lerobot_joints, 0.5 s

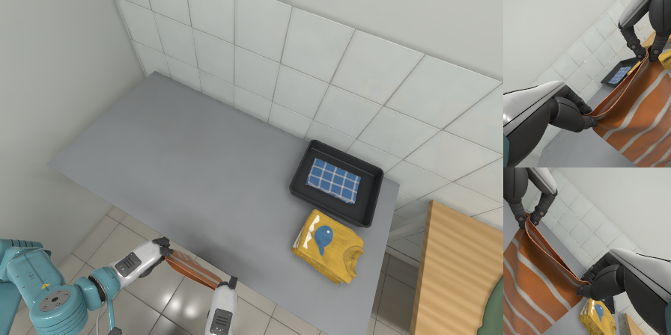R joints 120 39 -76 123 56 -84 72, 554 -88 1064, 37 9 -93, 90 21 38, 0, tips 15 37 125, 21 51 126, 4 49 126. L joints 105 34 -59 123 50 -95 63, 555 87 1065, 36 -9 -93, -90 21 -38, 0, tips 16 -39 125, 20 -51 126, 4 -46 125. Torso joints 168. Base. Camera 555 -103 1692, 45 16 -88, 45 -89 7
{"right_j1.pos": 119.6, "right_j2.pos": 39.2, "right_j3.pos": -75.8, "right_j4.pos": 123.4, "right_j5.pos": 55.9, "right_j6.pos": -84.1, "right_j7.pos": 71.6, "right_grip.pos": 0, "right_thumb_x.pos": 15.0, "right_thumb_y.pos": 37.2, "right_thumb_z.pos": 125.4, "right_index_x.pos": 21.0, "right_index_y.pos": 50.8, "right_index_z.pos": 125.8, "right_middle_x.pos": 4.3, "right_middle_y.pos": 49.2, "right_middle_z.pos": 125.7, "left_j1.pos": 105.3, "left_j2.pos": 34.1, "left_j3.pos": -59.2, "left_j4.pos": 122.7, "left_j5.pos": 50.1, "left_j6.pos": -94.6, "left_j7.pos": 63.1, "left_grip.pos": 0, "left_thumb_x.pos": 16.1, "left_thumb_y.pos": -39.3, "left_thumb_z.pos": 125.1, "left_index_x.pos": 20.1, "left_index_y.pos": -51.3, "left_index_z.pos": 125.9, "left_middle_x.pos": 3.6, "left_middle_y.pos": -46.3, "left_middle_z.pos": 125.2, "t1.pos": 167.6, "forward.pos": 0.0, "left.pos": 0.0, "turn_left.pos": 0.0}

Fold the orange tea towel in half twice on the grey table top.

{"right_j1.pos": 119.6, "right_j2.pos": 39.2, "right_j3.pos": -75.8, "right_j4.pos": 123.4, "right_j5.pos": 55.9, "right_j6.pos": -84.1, "right_j7.pos": 71.6, "right_grip.pos": 0, "right_thumb_x.pos": 16.1, "right_thumb_y.pos": 50.2, "right_thumb_z.pos": 121.6, "right_index_x.pos": 20.0, "right_index_y.pos": 42.1, "right_index_z.pos": 123.1, "right_middle_x.pos": 4.8, "right_middle_y.pos": 45.5, "right_middle_z.pos": 123.6, "left_j1.pos": 105.3, "left_j2.pos": 34.1, "left_j3.pos": -59.2, "left_j4.pos": 122.7, "left_j5.pos": 50.2, "left_j6.pos": -94.5, "left_j7.pos": 63.1, "left_grip.pos": 0, "left_thumb_x.pos": 17.7, "left_thumb_y.pos": -60.2, "left_thumb_z.pos": 116.2, "left_index_x.pos": 19.6, "left_index_y.pos": -34.8, "left_index_z.pos": 118.8, "left_middle_x.pos": 4.4, "left_middle_y.pos": -41.0, "left_middle_z.pos": 121.6, "t1.pos": 167.6, "forward.pos": 0.2, "left.pos": 0.1, "turn_left.pos": 0.0}
